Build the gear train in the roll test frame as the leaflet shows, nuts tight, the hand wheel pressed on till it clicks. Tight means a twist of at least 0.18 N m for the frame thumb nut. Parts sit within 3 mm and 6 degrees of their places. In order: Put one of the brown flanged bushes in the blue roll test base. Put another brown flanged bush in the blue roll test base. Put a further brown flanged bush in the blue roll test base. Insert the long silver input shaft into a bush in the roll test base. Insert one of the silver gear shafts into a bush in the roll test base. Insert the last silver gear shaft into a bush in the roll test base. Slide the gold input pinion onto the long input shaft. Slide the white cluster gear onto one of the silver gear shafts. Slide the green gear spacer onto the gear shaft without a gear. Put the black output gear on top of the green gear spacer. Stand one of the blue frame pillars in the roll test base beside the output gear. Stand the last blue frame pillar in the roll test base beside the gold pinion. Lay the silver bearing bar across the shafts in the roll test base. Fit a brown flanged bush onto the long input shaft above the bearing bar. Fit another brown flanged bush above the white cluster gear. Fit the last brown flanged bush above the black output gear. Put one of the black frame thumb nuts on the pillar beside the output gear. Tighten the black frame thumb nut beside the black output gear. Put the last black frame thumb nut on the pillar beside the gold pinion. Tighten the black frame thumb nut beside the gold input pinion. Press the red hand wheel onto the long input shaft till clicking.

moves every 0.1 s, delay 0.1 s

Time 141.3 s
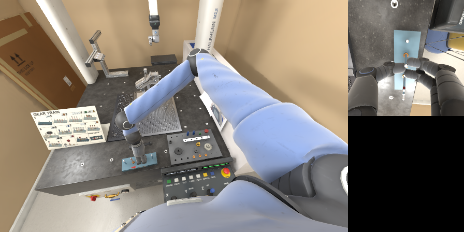C548 R447697336500600500521500402000t500488659i515511660m485507659e527564388

R498501499
R498501499
R498501499
hold
R499500499
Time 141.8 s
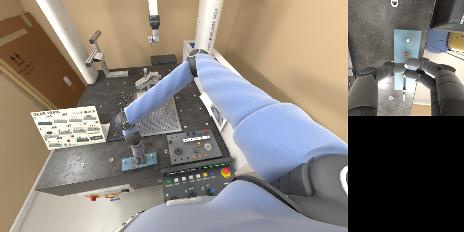C548 R446698336500600500521500402000t500488659i515511660m485507659e527565388

R499500499
R500501498
R500501498
R499501499
R499501499
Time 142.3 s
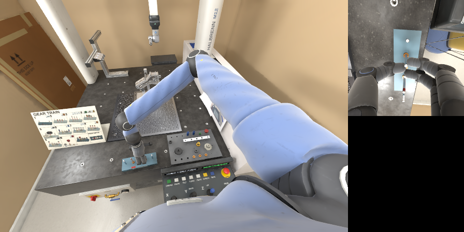C548 R446698336500600500521500402000t500488659i515511660m485507659e527566388

R500502499i500497498
R500503499
R500504499
R500504499
R500504499
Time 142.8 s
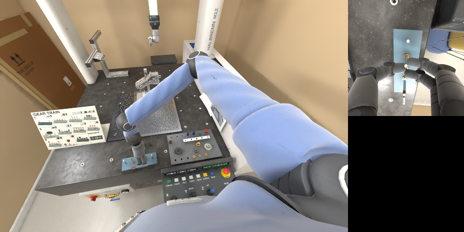C548 R446700336500600500521500402000t500488659i515511660m485507659e527567388

R500503498
R500503498
R500503499
R500501499
hold
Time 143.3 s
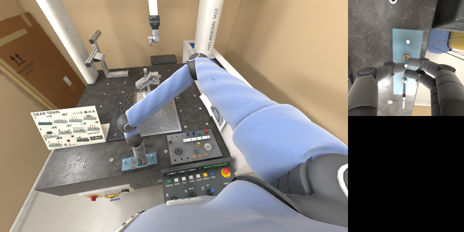C548 R447703336500600500521500402000t500488659i515511660m485507659e527569388

hold
Ri500498499
Rt500501500i500499500
Rt500499500i500501500m500501500
Rt500497500i500502500m500503500
Rt500496500i500504500m500504500
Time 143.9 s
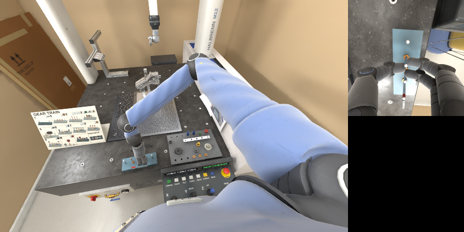C548 R447703336500600500521500402000t500488659i515511661m485508659e527569388

Rt500495500i500505500m500506500
Rm500506501
hold
Rm500503500
Ri500500499
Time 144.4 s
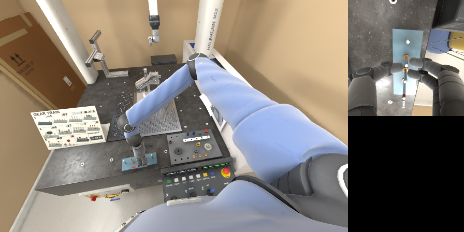C548 R447703336500600500521500402011t500482659i515517661m485515660e527569388

Rm500501500
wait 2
R501487499
R505474500t500496499i500504500m500504500
R518470504t500494499i500506500m500506500e522476506
R532475509t500495500e536477507
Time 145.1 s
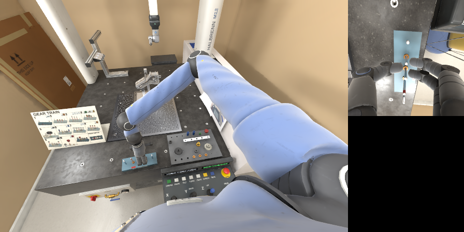C549 R448697336500600500521500402014t500481659i515517660m485517660e528565388

R543485512500499500500e549484507
R548496513e554492505
R549502513499499499500
R549502514
R549501514500499499500
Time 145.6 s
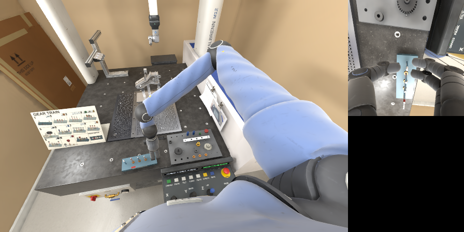C548 R470691343500600500522500402024t500476659i515522660m485522660e552557391

R550502514e560497495
R549502513500499500500e561495492
R548501514e560496488
R549501514e560497485
R549502513500499500500e561495483
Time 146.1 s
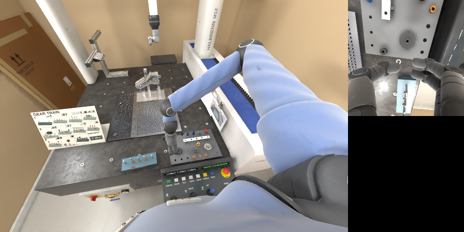C549 R497693351500600500524500403024t500476659i515522660m485522660e583556388

R549502513
R549502514
R549501514500499499500
R549502514
R544502513e554507469
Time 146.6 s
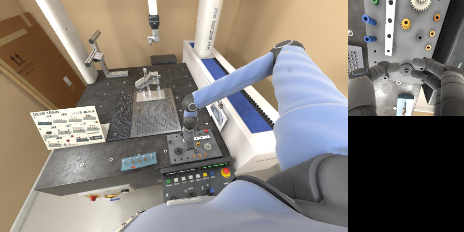C549 R523694358500600500525500403024t500476659i515522660m485522660e614553376

R539504511501499500500e550512468
R530511508
R520518505
R509519503
R502516500
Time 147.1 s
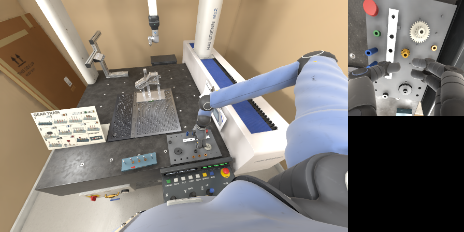C548 R542700364499600500527500404024t500476659i515522660m485522660e634558364

R500508499
hold
hold
hold
hold
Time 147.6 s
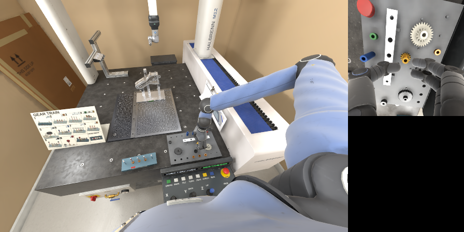C548 R543704364500600500527500404024t500476659i515522660m485522660e635561363

hold
hold
R499500498500497500500
R499501498500494500500
R499502499500493499500
R499503499500493499500
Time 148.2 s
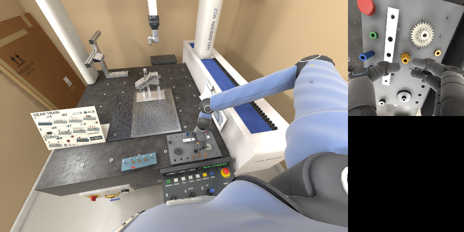C548 R543705364500600500531500405024t500476659i515522660m485522660e634561364

R498507499
R499511498
R499512498
R499510499
R499506499
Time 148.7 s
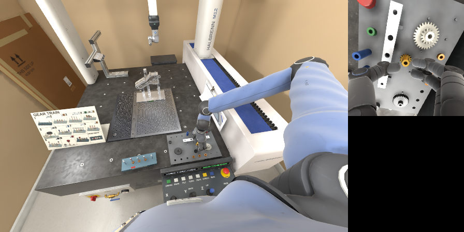C548 R543710364501600500537500407024t500476659i515522660m485522660e632564365

Re506506496
hold
Rt500506500i500496500m500496500
Rt500507500i500495500m500495500
Ri500495500m500495500
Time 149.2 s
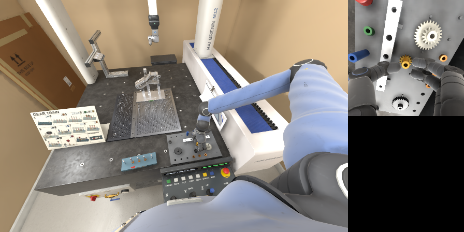C548 R543711364500600500537500407022t500477659i515522660m485522660e633566364

Rt500504500i500495500m500495500
Ri500495500m500495500
Rt500498500i500501500m500495500
Ri500501500m500495500
Rt500498499m500495500
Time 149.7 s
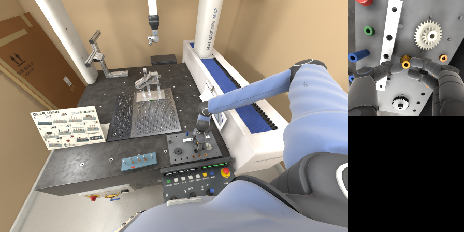C548 R543711364500600500537500407010t500483659i515517661m485514660e633566364

Rm500495500
Rt500502499i500498499m500499499
Rt500506498i500495498m500498498
Rt500509496i500493497m500496497
Rt500508496i500493497
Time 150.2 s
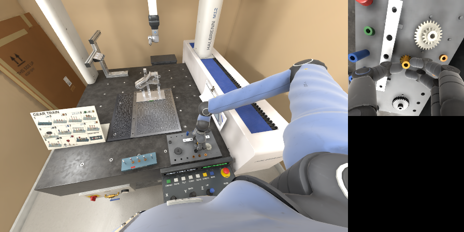C548 R543711364500600500537500407008t500483658i515517660m485508659e633566364

Rt500508496i500492496m500496498
hold
Ri500491496
Rm500498500
R500496499t500508496i500490496
R499484499
